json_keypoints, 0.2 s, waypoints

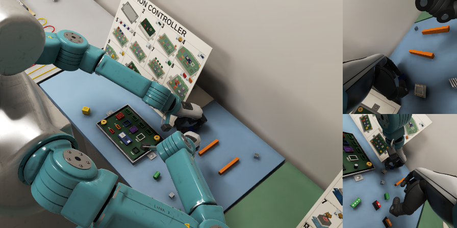R 421 -181 881, 0 0 -100, 94 34 0, 22, tips 17 21 107, 16 73 108, 7 43 74. L 543 -70 806, 3 -1 -100, -93 36 -3, 8, tips 18 -30 106, 18 -61 108, 6 -43 74. Base. Camera -57 -648 1917, 42 47 -78, 76 -65 1
{"right": {"points": [421.0, -181.3, 1001.3, 401.0, -188.1, 881.3, 440.9, -173.9, 881.3], "thumb": [16.8, 20.7, 106.6], "index": [16.4, 73.0, 108.1], "middle": [6.6, 43.1, 74.0]}, "left": {"points": [539.4, -69.3, 925.6, 529.9, -65.3, 805.2, 555.6, -75.4, 806.0], "thumb": [17.6, -29.7, 106.3], "index": [18.1, -61.3, 107.6], "middle": [6.1, -43.3, 74.5]}, "base": [0.0, 0.0, 0.000]}

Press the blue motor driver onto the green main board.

{"right": {"points": [421.1, -181.1, 1001.2, 401.0, -187.9, 881.2, 441.0, -173.7, 881.2], "thumb": [16.5, 20.5, 106.6], "index": [16.1, 73.1, 108.1], "middle": [6.6, 43.3, 73.6]}, "left": {"points": [539.6, -69.1, 925.7, 532.3, -66.0, 805.4, 553.5, -74.3, 806.1], "thumb": [17.5, -32.7, 106.3], "index": [18.1, -56.3, 107.6], "middle": [6.0, -43.9, 74.5]}, "base": [0.1, 0.0, 0.000]}
